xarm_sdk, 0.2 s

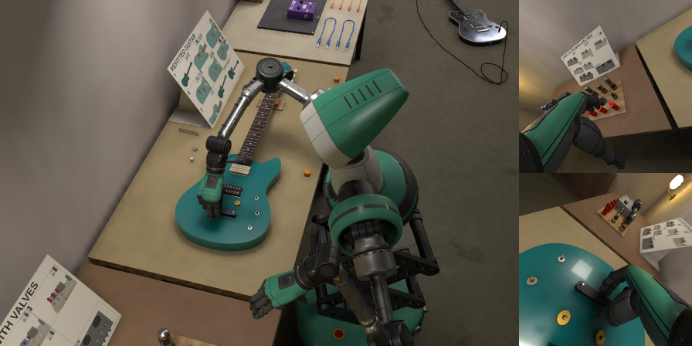R 500 -38 66, 0 -1 -100, 33 95 -1, 26, tips 15 26 124, 24 67 125, 7 67 125, -10 40 65, -21 39 59. L 337 416 258, 0 0 -100, -100 0 0, 96, tips 15 12 123, 21 -106 124, 4 -106 125, -13 -107 122, -28 -104 102. Base. Camera 393 1038 1400, -2 -68 -74, -100 6 -3
right.set_servo_cartesian([500.0, -37.9, 66.1, -179.4, 0.5, 160.9])
right.set_gripper_position(230)
right.move_thumb(14.9, 26.3, 124.5)
right.move_index(24.0, 67.3, 125.2)
right.move_middle(6.8, 67.3, 125.4)
right.move_ring(-10.0, 40.0, 65.4)
right.move_little(-21.3, 38.7, 59.4)
left.set_servo_cartesian([337.0, 415.5, 258.1, 180.0, 0.0, -90.0])
left.set_gripper_position(850)
left.move_thumb(15.0, 12.0, 123.1)
left.move_index(21.1, -105.7, 124.2)
left.move_middle(4.0, -106.2, 125.3)
left.move_ring(-12.5, -106.9, 121.5)
left.move_little(-28.2, -104.4, 102.2)
base.move(0.0, 0.0, 0.0)

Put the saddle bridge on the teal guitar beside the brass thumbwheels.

right.set_servo_cartesian([500.8, -40.3, 91.2, -179.4, 0.5, 159.9])
right.set_gripper_position(227)
right.move_thumb(15.0, 26.3, 124.5)
right.move_index(23.9, 66.9, 125.9)
right.move_middle(6.8, 67.4, 125.4)
right.move_ring(-10.0, 40.0, 65.6)
right.move_little(-21.0, 38.8, 59.4)
left.set_servo_cartesian([337.1, 415.5, 258.2, 180.0, 0.0, -90.0])
base.move(0.2, 0.0, 0.0)
